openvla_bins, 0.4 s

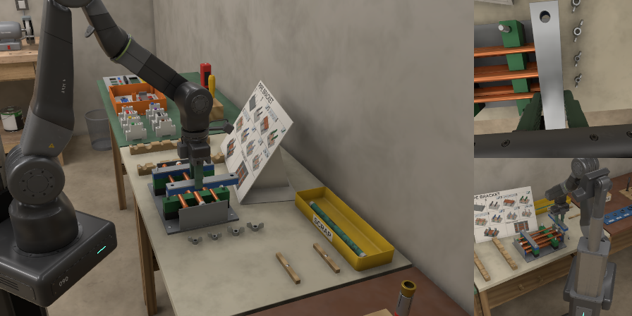R -107 60 1153, -1 90 44, 36 42 -83, 30. Base. Camera 724, 2 -89 -45

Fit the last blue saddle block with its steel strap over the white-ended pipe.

110 119 173 128 128 128 45 128 128 128
